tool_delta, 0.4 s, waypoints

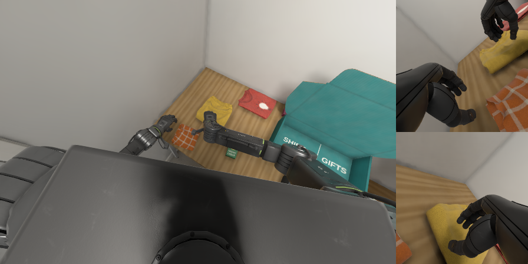R 46 644 356, 0 97 25, 2 -25 97, 30, tips 12 18 104, 18 61 105, 3 61 105, -11 61 102, -23 62 92. L -134 636 323, 16 93 33, -43 37 -83, 33, tips 12 -17 104, 17 -62 105, 3 -62 105, -10 -63 102, -24 -64 92. Base. Camera 1538, 0 91 41, 100 0 0

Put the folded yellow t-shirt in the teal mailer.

R449487512500496515511t500496500i500505500m501506500r500505500l500507500 L535439528493505515509t500504500i500496500m500497500r500497500l501496500 B500500500
